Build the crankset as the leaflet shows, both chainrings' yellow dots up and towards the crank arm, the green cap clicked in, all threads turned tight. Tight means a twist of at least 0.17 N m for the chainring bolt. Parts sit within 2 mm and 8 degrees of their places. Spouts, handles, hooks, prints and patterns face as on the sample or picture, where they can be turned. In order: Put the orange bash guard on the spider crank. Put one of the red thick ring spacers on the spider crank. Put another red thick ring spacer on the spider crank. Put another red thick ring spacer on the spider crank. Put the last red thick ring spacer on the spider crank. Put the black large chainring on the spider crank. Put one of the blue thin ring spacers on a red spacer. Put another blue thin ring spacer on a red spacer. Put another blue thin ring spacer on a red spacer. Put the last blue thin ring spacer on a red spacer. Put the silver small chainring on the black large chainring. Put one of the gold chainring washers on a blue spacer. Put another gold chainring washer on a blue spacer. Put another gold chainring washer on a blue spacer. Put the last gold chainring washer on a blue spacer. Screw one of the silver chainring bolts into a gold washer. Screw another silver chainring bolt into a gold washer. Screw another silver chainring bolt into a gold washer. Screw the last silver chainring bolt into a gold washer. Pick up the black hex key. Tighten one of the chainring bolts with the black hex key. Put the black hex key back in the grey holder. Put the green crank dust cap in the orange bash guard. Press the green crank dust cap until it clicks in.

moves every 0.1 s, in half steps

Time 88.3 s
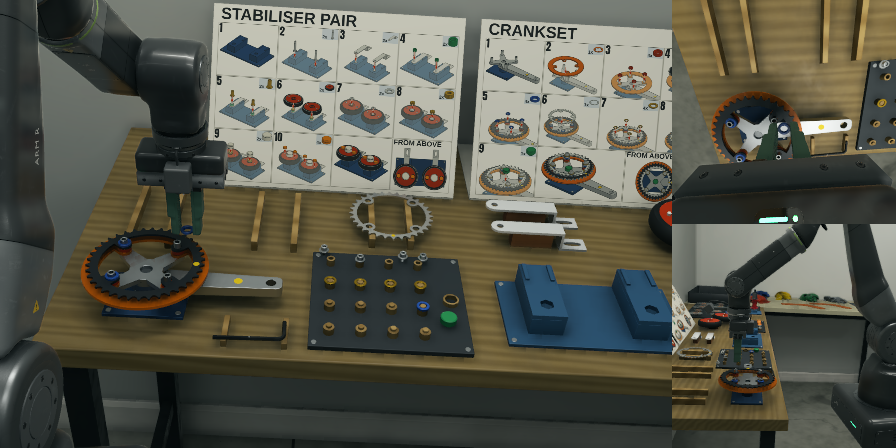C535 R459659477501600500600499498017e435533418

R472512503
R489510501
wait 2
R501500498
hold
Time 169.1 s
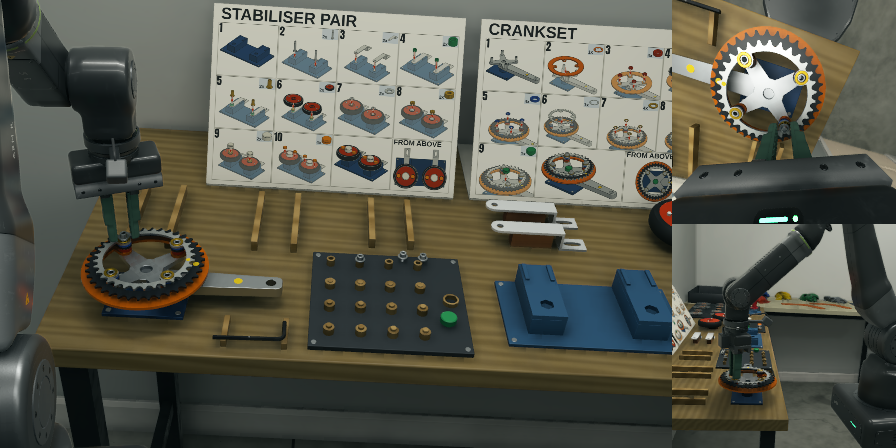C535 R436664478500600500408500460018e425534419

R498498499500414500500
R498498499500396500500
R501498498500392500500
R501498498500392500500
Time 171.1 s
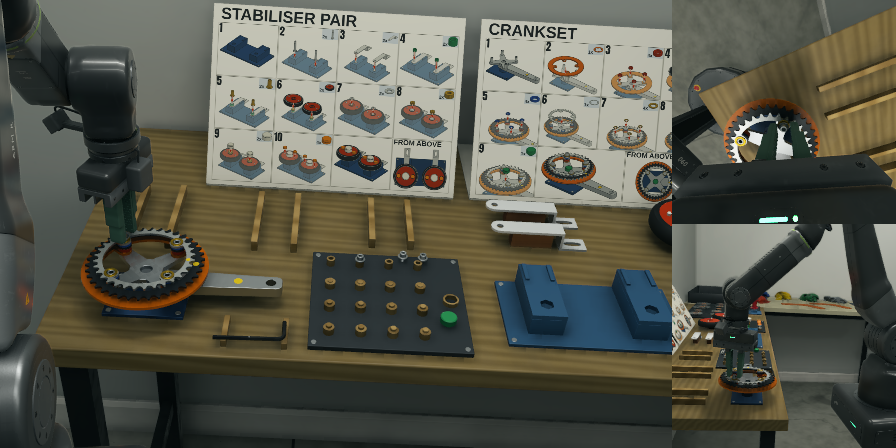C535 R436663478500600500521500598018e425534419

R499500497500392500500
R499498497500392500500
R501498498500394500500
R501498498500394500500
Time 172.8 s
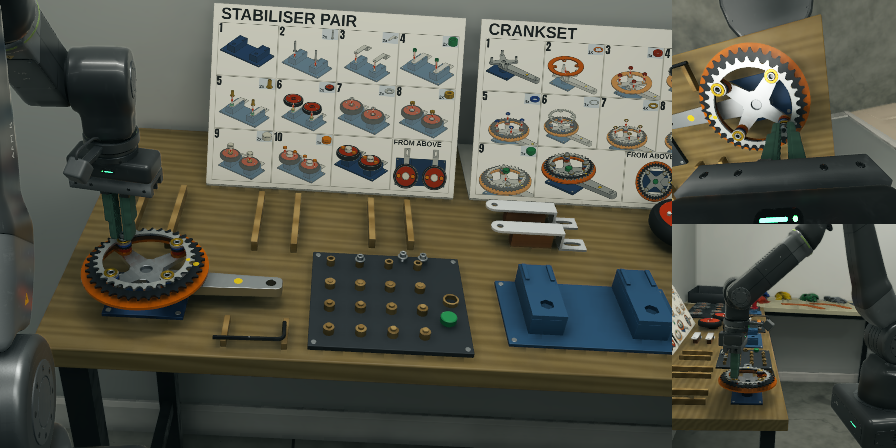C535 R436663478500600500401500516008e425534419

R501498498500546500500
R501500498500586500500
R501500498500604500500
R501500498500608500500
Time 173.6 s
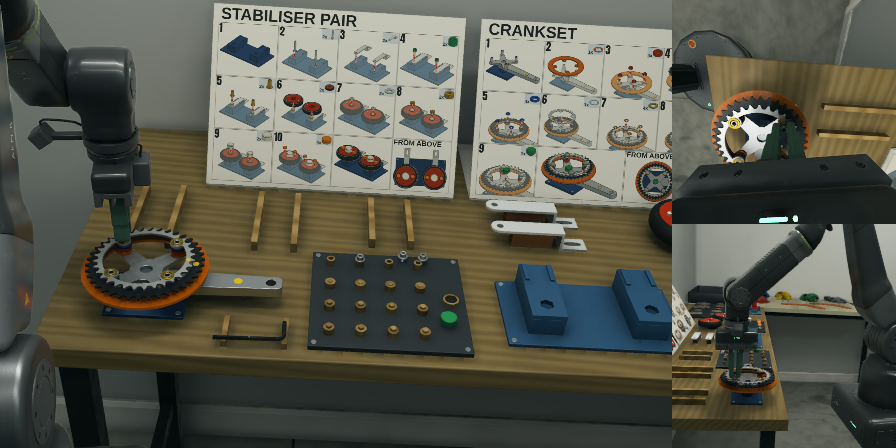C535 R436664478500600500496500600008e425534419

R501500498499608502500
R501500498499608502500
R501500498500608500500
R501500496498608499500
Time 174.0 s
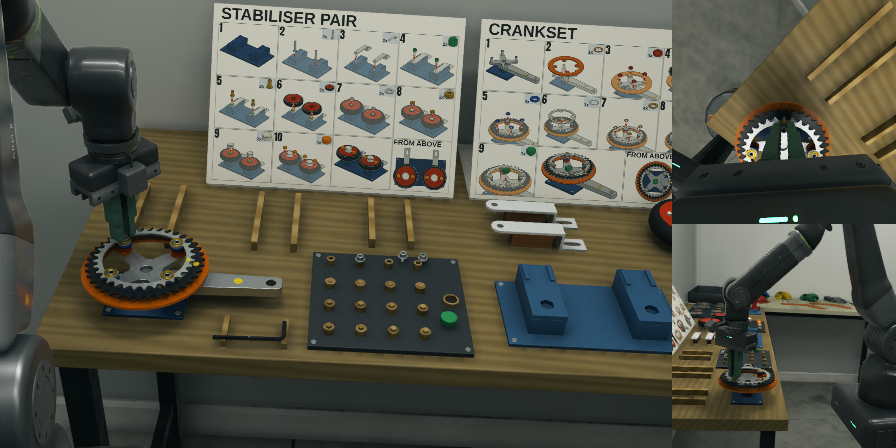C535 R436664478500600500571500571008e425534419

R501500496500608500500
R501500496500606500500
R501500496500606500500
R501500496500608500500
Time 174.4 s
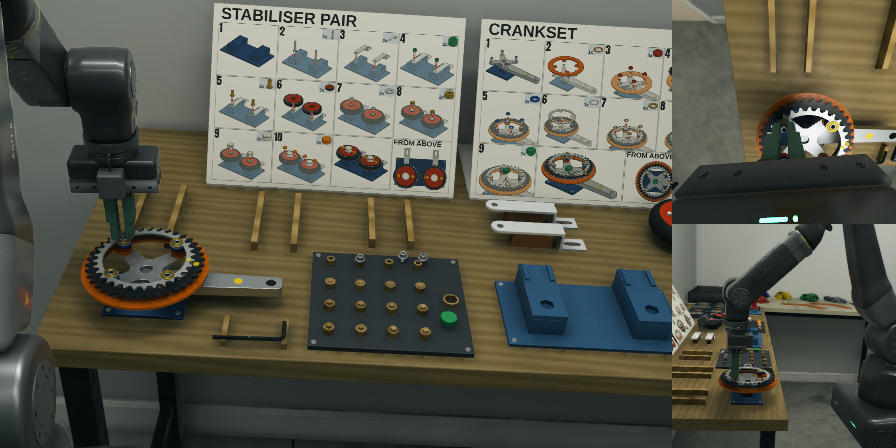C535 R436664478500600501600500497008e425534419

R501500498499608502500
R501500498499608502500
R501500498500608500500
R501500498500606500500
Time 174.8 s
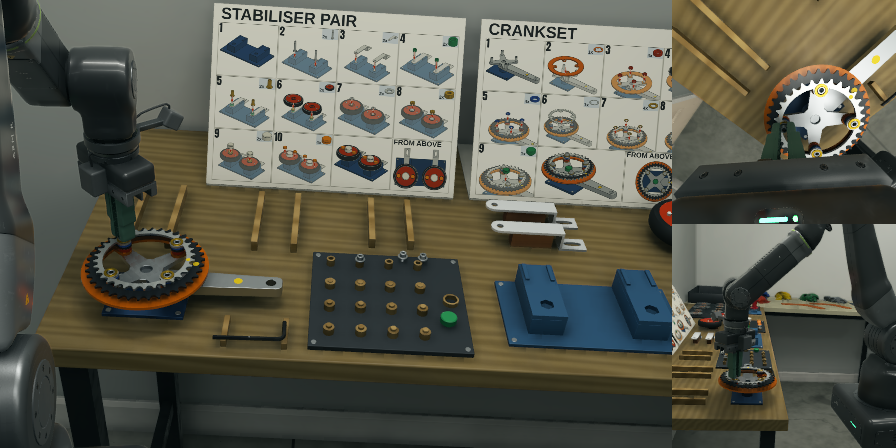C535 R436664478500600500565500424008e425534419

R501500498500606500500
R501500498500608500500
R501500498500608500500
R501500498500608500500
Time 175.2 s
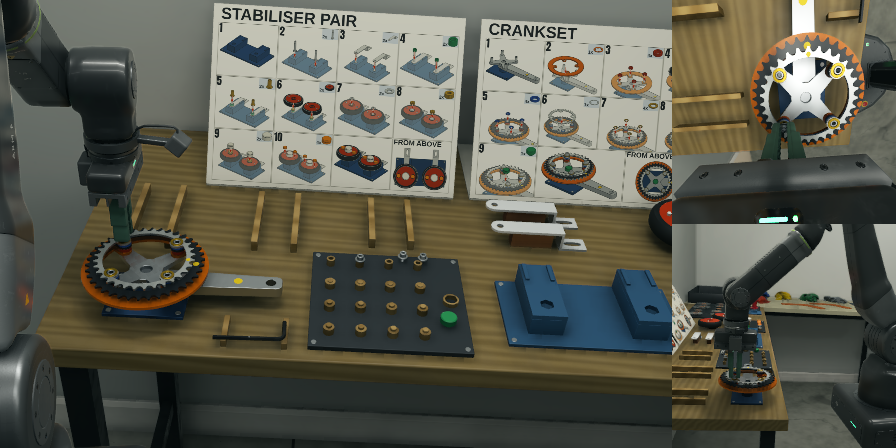C535 R436664478500600500499500400008e425534419

R501500498500608500500
R501500498500608500500
R501500498500606500500
R501500498500600500500
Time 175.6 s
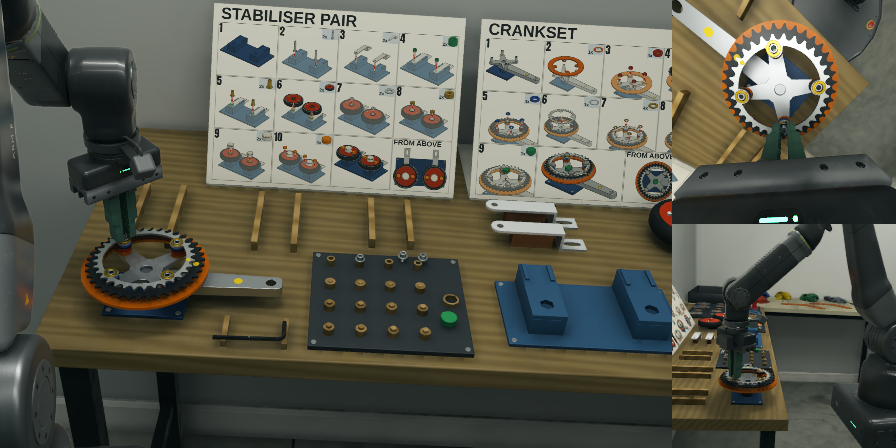C535 R436664478500600500420500441008e425534419

R501500498500562500500
R501500498500522500500
hold
hold
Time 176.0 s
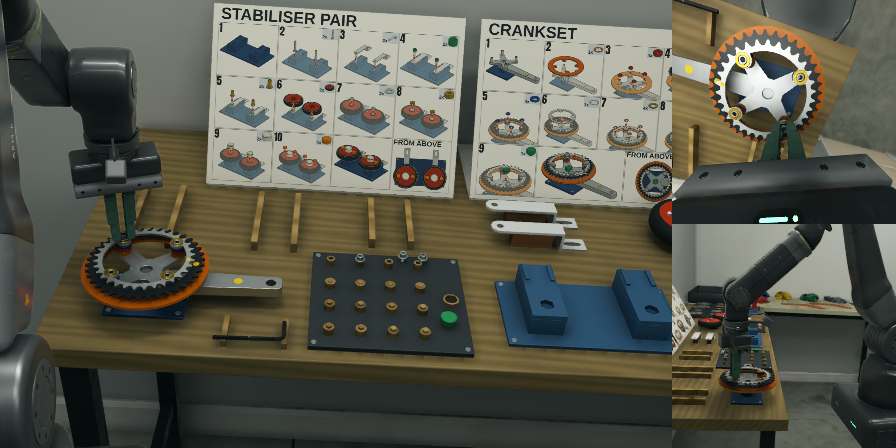C535 R436664478500600500406500465008e425534419

R501500498500498500510
hold
hold
hold
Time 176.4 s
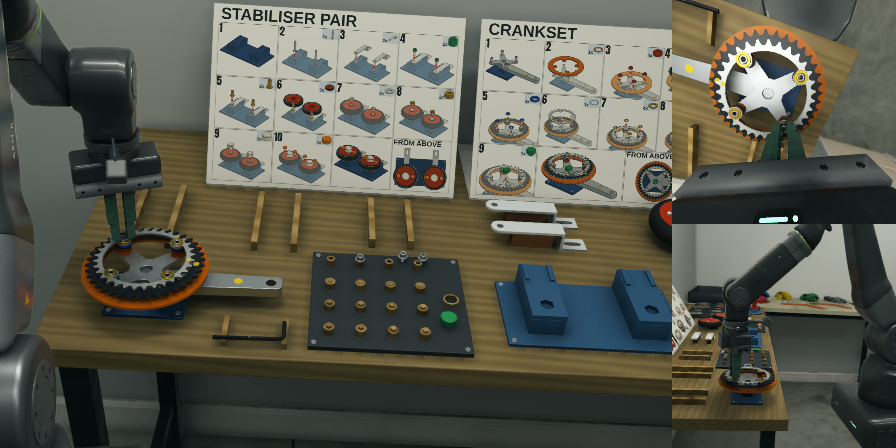C535 R436664478500600500406500465016e425534420

hold
hold
R501498498500494500500
R501498498500456500500
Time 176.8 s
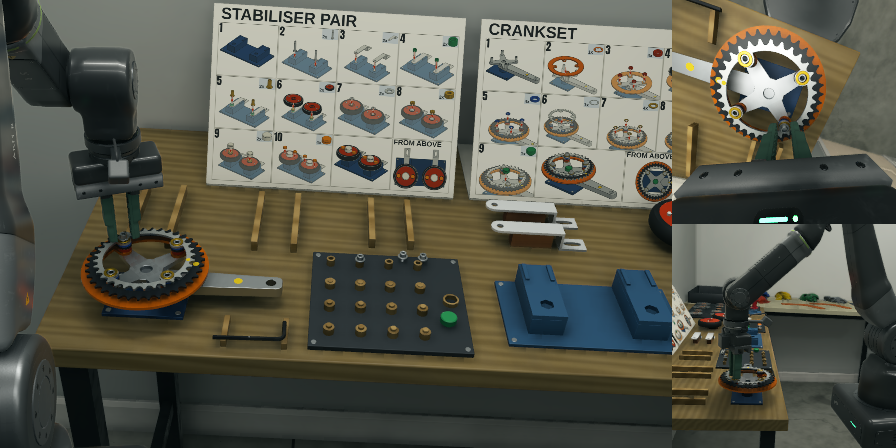C535 R436664478500600500409500459018e425534420

R500498500500414500500
R498498499502396501500
R499500497502392501500
R501498496501392498500
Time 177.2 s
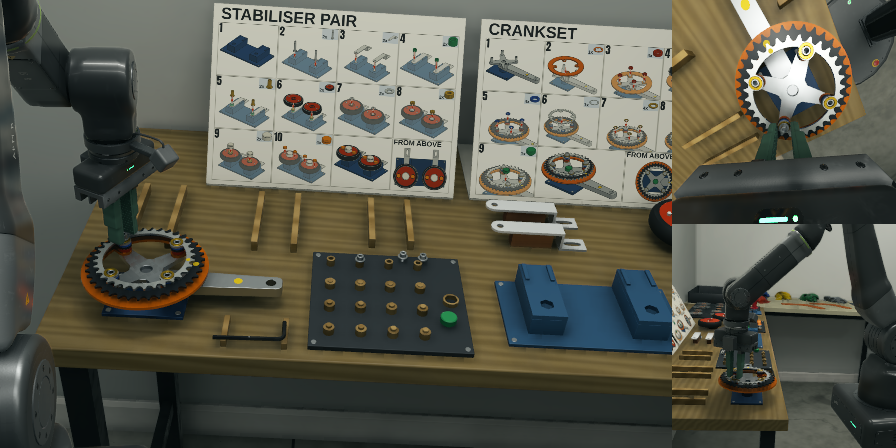C535 R436664478500600500465500406018e425534419

R501498498501392498500
R498498499500392500500
R501500498500394500500
R501500498500394500500
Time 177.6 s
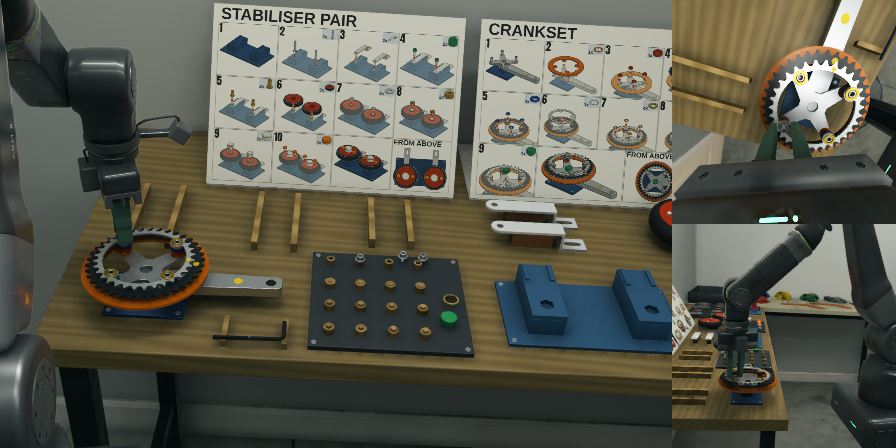C535 R436664478500600500545500410018e425534419

R501498498500392500500
R499498497500392500500
R499500497500394500500
R501500498500394500500
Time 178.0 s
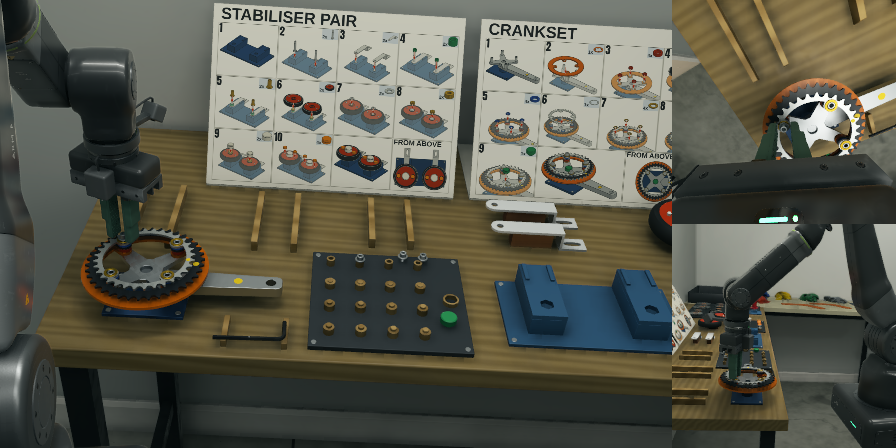C535 R436664478500600500596500472018e425534419

R501498498500392500500
R501498498500392500500
R500498500501392498500
R501500498501392498500
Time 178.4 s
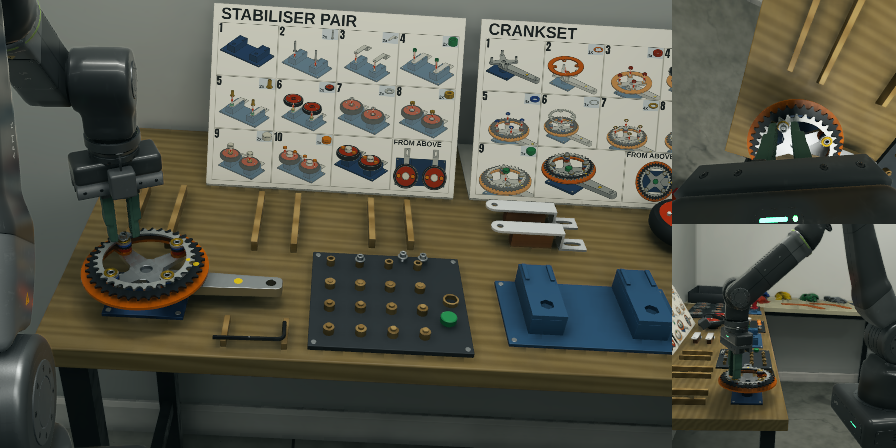C535 R436664478500600500591500542018e425534419

R499500497500394500500
R501498498500394500500
R501498498500392500500
R499498497500392500500
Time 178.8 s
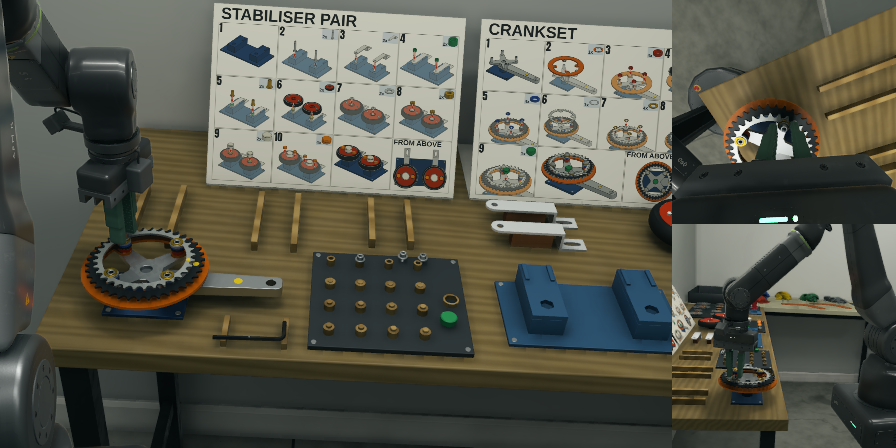C535 R436664478500600500521500598018e425534419

R499498497500392500500
R501498498500392500500
R501500498500394500500
R501500498502394501500
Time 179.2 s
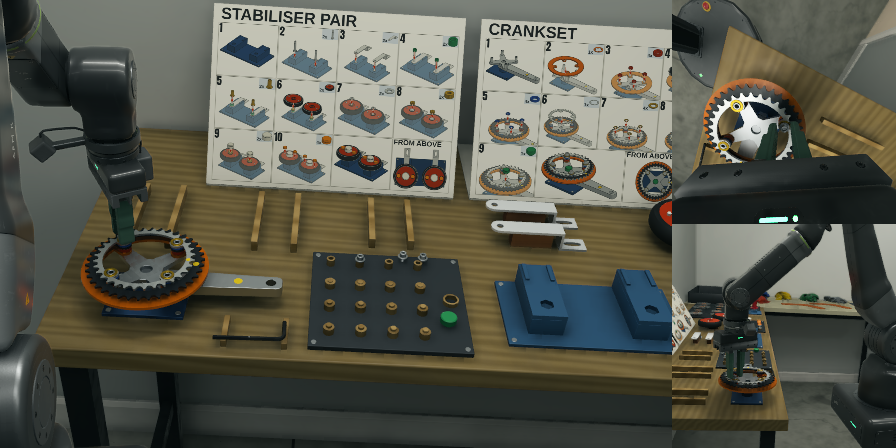C535 R436664478500600500451500587018e425534420

R501498498502392501500
R501498498500392500500
R500500500500400500500
R498500499500438500500
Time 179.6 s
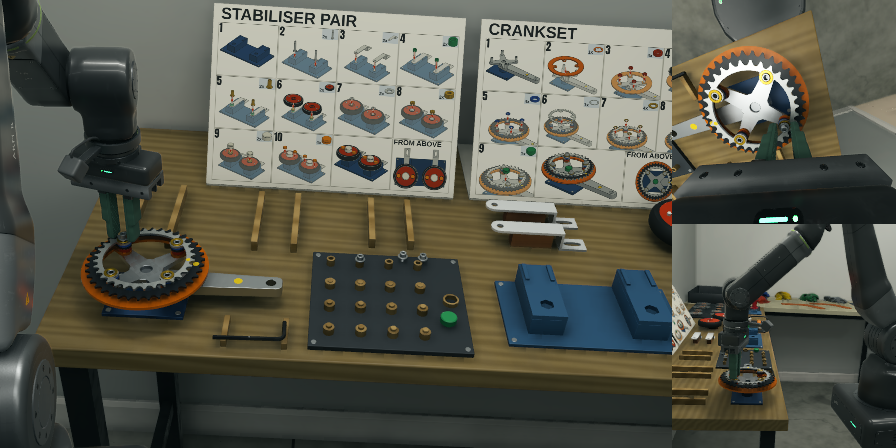C535 R436664478500600500403500526018e425534420

hold
hold
R501498498500500500482
hold
hold
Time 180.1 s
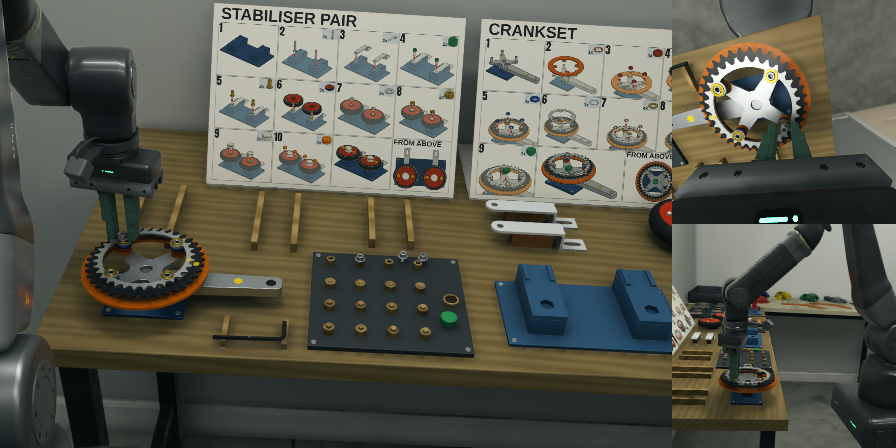C535 R436664478500600500401500517018e425534420

hold
R501498498502508501500
R501500498502546501500
R501500498500586500500
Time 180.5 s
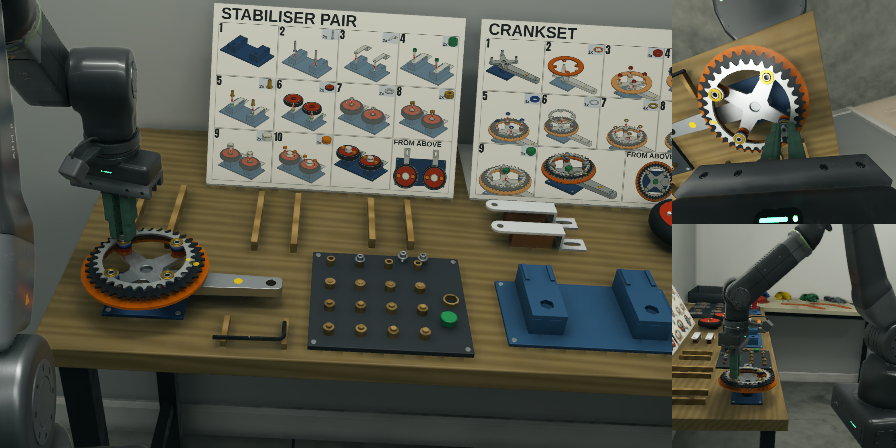C535 R436664478500600500405499531009e425534419

R501500498500604500500
R501500498500608500500
R501500498500608500500
R501500498500606500500
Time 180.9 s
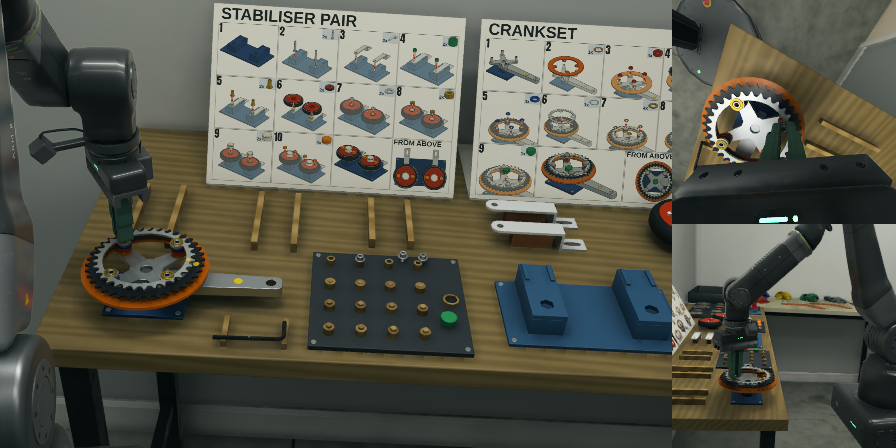C535 R436664478500600500448499586009e425534419

R501500498500606500500
R501500498500608500500
R501500498500608500500
R501500498499608502500
